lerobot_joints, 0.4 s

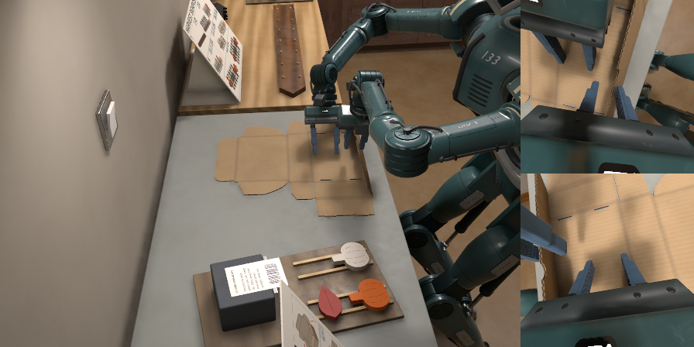R joints 76 43 -91 98 102 -52 -43, 466 -67 18, 1 58 -81, 100 -2 0, 49. L joints 86 18 -93 106 81 -77 -2, 393 -32 60, 8 -18 -98, -100 1 -8, 31. Torso joints 343. Base. Camera 605 1173 927, 3 -78 -62, -100 0 -5
{"right_j1.pos": 75.5, "right_j2.pos": 42.5, "right_j3.pos": -90.8, "right_j4.pos": 97.7, "right_j5.pos": 101.6, "right_j6.pos": -52.3, "right_j7.pos": -42.7, "right_grip.pos": 45, "left_j1.pos": 86.3, "left_j2.pos": 17.7, "left_j3.pos": -92.6, "left_j4.pos": 106.2, "left_j5.pos": 81.1, "left_j6.pos": -77.0, "left_j7.pos": -1.6, "left_grip.pos": 28, "t1.pos": 343.2, "forward.pos": 0.0, "left.pos": 0.0, "turn_left.pos": 0.0}

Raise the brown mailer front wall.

{"right_j1.pos": 75.5, "right_j2.pos": 42.2, "right_j3.pos": -91.2, "right_j4.pos": 97.5, "right_j5.pos": 101.7, "right_j6.pos": -53.0, "right_j7.pos": -42.3, "right_grip.pos": 45, "left_j1.pos": 89.3, "left_j2.pos": 17.6, "left_j3.pos": -94.7, "left_j4.pos": 110.6, "left_j5.pos": 78.3, "left_j6.pos": -76.7, "left_j7.pos": 3.2, "left_grip.pos": 28, "t1.pos": 337.0, "forward.pos": -0.1, "left.pos": -0.1, "turn_left.pos": 0.0}
